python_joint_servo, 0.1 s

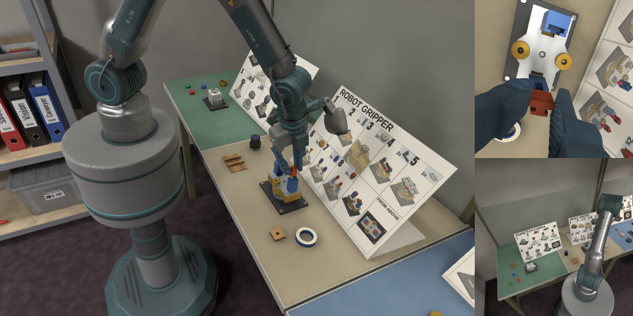R joints 46 29 115 14 28 35, 415 -352 141, 18 -2 -98, 98 -4 18, 22. Torso joints 255. Base. Camera -10 -878 706, 33 70 -63, 91 -42 0
arm.servo_j([0.798, 0.507, 2.008, 0.249, 0.494, 0.606])
arm.gripper.move(0.022)
torso.move(0.255)
base.move(0.000, 0.000, 0.000)

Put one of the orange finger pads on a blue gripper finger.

arm.servo_j([0.796, 0.515, 2.011, 0.273, 0.497, 0.586])
arm.gripper.move(0.017)
